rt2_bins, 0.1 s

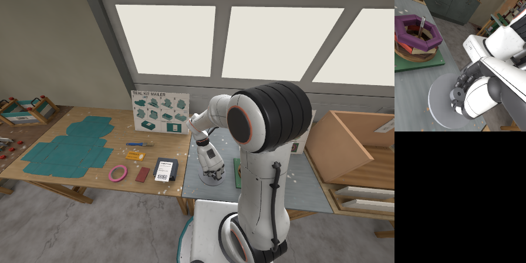R 353 110 91, 0 2 -100, -80 -60 -1, 29, tips 22 42 176, 34 93 178, 9 93 177, -14 57 86, -30 57 77. Base. Camera 19 165 799, 65 6 -76, 9 -100 0

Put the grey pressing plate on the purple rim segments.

0 128 115 141 128 128 130 227 128 128 128 128 128 128 128 128 128 128 128 128 128 128 128 128 128 128
